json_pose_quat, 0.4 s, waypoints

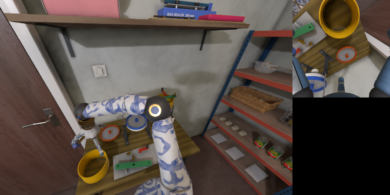R 463 303 1090, 13 11 -99, 88 44 16, 142, tips 0 -103 132, 89 52 133, -89 51 133. Base. Camera 25 122 1621, 80 -27 -53, -32 -95 0
{"arm": {"position": [0.463, 0.303, 1.090], "rotation": [0.025, 0.522, 0.849, 0.079], "gripper": 0.142, "thumb": [0.000, -0.103, 0.132], "index": [0.089, 0.052, 0.133], "middle": [-0.089, 0.051, 0.133]}, "base": [0.000, 0.000, 0.000]}

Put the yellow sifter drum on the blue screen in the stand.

{"arm": {"position": [0.441, 0.351, 0.991], "rotation": [0.054, 0.403, 0.905, 0.122], "thumb": [0.000, -0.102, 0.133], "index": [0.089, 0.051, 0.133], "middle": [-0.090, 0.051, 0.132]}}
